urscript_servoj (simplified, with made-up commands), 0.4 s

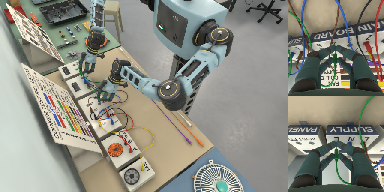R joints 89 63 -122 117 38 -51 -12, 489 -256 93, 50 0 -86, -1 100 -1, 0, tips 18 -5 130, 19 8 130, -19 12 132, -19 -10 132. L joints 71 17 -101 98 -143 71 172, 486 -26 93, 50 -11 -86, 22 98 1, 0, tips 18 6 130, 19 -7 130, -19 -13 132, -19 9 132. Torso joints 786. Base. Camera 663 572 912, -36 -48 -80, -83 55 4
right: servoj([1.5513, 1.0913, -2.1245, 2.0505, 0.6717, -0.8834, -0.2040])
right: rq_move(255)
right: set_thumb([0.018, -0.005, 0.130])
right: set_index([0.019, 0.008, 0.130])
right: set_middle([-0.019, 0.012, 0.132])
right: set_ring([-0.019, -0.010, 0.132])
left: servoj([1.2353, 0.2972, -1.7568, 1.7176, -2.4883, 1.2313, 2.9939])
left: rq_move(255)
left: set_thumb([0.018, 0.006, 0.130])
left: set_index([0.019, -0.007, 0.130])
left: set_middle([-0.019, -0.013, 0.132])
left: set_ring([-0.019, 0.009, 0.132])
set_torso([0.786])
set_base([0.000, 0.000, 0.0000])

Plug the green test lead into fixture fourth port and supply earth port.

right: servoj([1.5365, 1.0814, -2.1244, 2.0356, 0.6663, -0.8709, -0.1968])
right: rq_move(254)
right: set_thumb([0.018, -0.001, 0.129])
right: set_index([0.019, 0.002, 0.128])
right: set_middle([-0.019, 0.003, 0.128])
right: set_ring([-0.019, -0.002, 0.128])
left: servoj([1.2216, 0.2965, -1.7610, 1.7041, -2.4970, 1.2148, 2.9922])
left: set_thumb([0.018, 0.003, 0.129])
left: set_index([0.019, -0.002, 0.128])
left: set_middle([-0.019, -0.005, 0.128])
left: set_ring([-0.019, 0.002, 0.129])
set_base([0.000, 0.000, -0.0001])
